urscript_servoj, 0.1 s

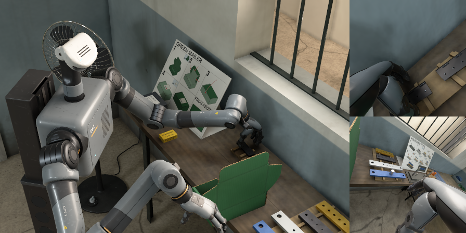R joints 22 51 -8 129 42 -97 40, 541 -264 229, 0 0 -100, 100 0 0, 96, tips 17 -13 122, 29 106 123, 6 107 125, -18 107 121. L joints 27 24 -7 87 7 -93 49, 630 351 59, -13 -10 -99, -76 -63 17, 63, tips 17 -7 124, 27 -86 125, 6 -88 125, -16 -88 121. Torso joints 680. Base. Camera 692 -1267 1414, -18 77 -61, 98 22 -1
servoj([0.3926, 0.8845, -0.1397, 2.2503, 0.7414, -1.6995, 0.6905]) # right
rq_move(0) # right
set_thumb([0.017, -0.013, 0.122]) # right
set_index([0.029, 0.106, 0.123]) # right
set_middle([0.006, 0.107, 0.125]) # right
set_ring([-0.018, 0.107, 0.121]) # right
servoj([0.4767, 0.4251, -0.1183, 1.5177, 0.1158, -1.6259, 0.8551]) # left
rq_move(87) # left
set_thumb([0.017, -0.007, 0.124]) # left
set_index([0.027, -0.086, 0.125]) # left
set_middle([0.006, -0.088, 0.125]) # left
set_ring([-0.016, -0.088, 0.121]) # left
set_torso([0.680])
set_base([0.000, 0.000, 0.0000])

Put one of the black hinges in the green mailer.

servoj([0.4675, 0.4217, -0.1166, 1.5081, 0.1174, -1.6057, 0.8560]) # left
rq_move(93) # left
set_thumb([0.017, -0.008, 0.124]) # left
set_middle([0.006, -0.086, 0.125]) # left
set_ring([-0.016, -0.086, 0.121]) # left
set_base([0.000, 0.000, 0.0001])
